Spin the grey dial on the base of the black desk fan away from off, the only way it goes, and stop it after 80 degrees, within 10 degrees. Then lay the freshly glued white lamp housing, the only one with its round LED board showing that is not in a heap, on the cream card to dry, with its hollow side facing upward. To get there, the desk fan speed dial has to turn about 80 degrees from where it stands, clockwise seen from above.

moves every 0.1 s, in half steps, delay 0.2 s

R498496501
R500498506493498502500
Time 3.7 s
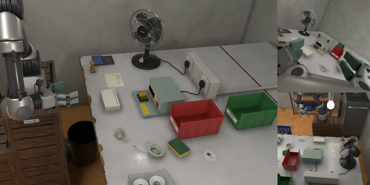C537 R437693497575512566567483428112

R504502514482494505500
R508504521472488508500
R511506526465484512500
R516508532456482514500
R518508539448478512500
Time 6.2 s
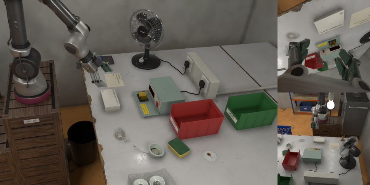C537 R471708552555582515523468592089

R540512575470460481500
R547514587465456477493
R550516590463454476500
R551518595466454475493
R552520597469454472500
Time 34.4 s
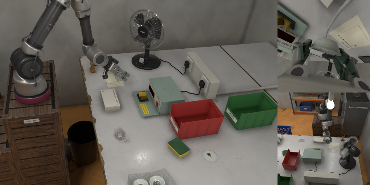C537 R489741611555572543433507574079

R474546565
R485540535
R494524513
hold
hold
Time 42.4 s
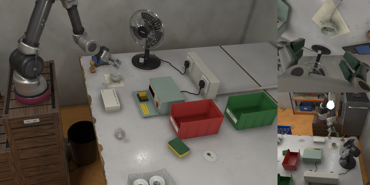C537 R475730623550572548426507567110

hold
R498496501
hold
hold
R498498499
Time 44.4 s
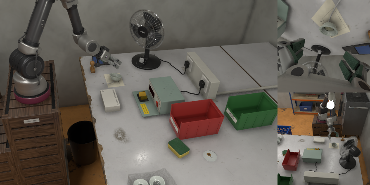C537 R474730624550572548426507567110

hold
hold
hold
hold
hold
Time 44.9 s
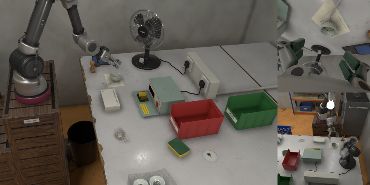C537 R474730624550572548426507567110

hold
hold
hold
hold
hold
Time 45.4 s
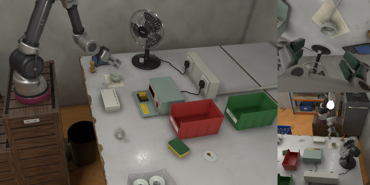C537 R474730624550572548426507567110

hold
hold
hold
hold
hold
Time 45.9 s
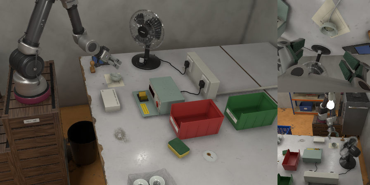C537 R474730624550572548426507567110

hold
hold
hold
hold
hold
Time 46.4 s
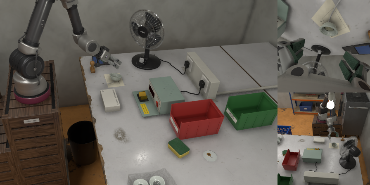C537 R474730624550572548426507567110

hold
hold
hold
hold
hold
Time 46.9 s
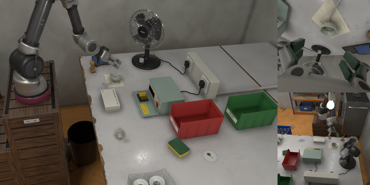C537 R474730624550572548426507567110

hold
hold
hold
hold
hold
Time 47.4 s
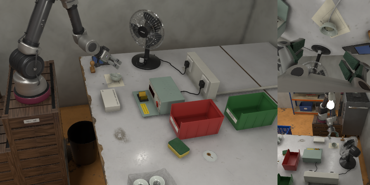C537 R474730624550572548426507567110

done
